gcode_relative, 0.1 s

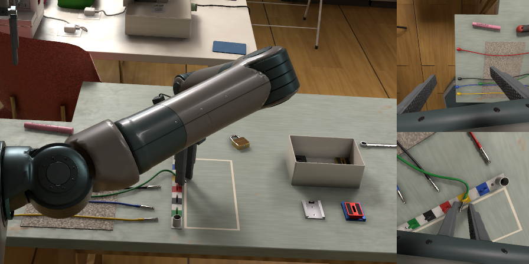R 519 -538 737, 1 0 -100, 71 -70 0, 23. L 653 -65 1007, 0 0 -100, 0 -100 0, 128. Camera -817 -268 1725, 83 -18 -53, -17 -98 7

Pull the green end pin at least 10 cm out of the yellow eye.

T1 G91 G1 X-0.2 Y-0.3 Z0.4 A0.0 B0.0 C0.0 S0.4
